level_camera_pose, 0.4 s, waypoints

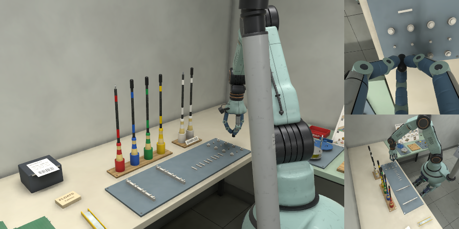R 284 499 1211, 1 100 -2, -10 2 100, 9, tips 0 -12 146, 11 7 146, -11 6 147. Base. Camera 603, 0 33 94, 100 -1 0
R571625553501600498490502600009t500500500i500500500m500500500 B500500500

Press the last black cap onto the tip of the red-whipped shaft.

R549609544501600495470505595000t500514492i483490489m517490489
